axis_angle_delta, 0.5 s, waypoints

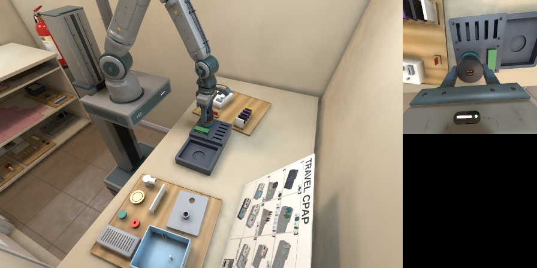R 466 50 118, 0 1 -100, 2 -100 -1, 58. Base. Camera 749 -572 679, -32 63 -71, 90 43 -2

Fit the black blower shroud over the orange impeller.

position: -0.1 0.1 -0.3; rotation: -0.65 0.43 -0.63 0.1; gripper: 5.4
base: 0.0 0.0 0.0
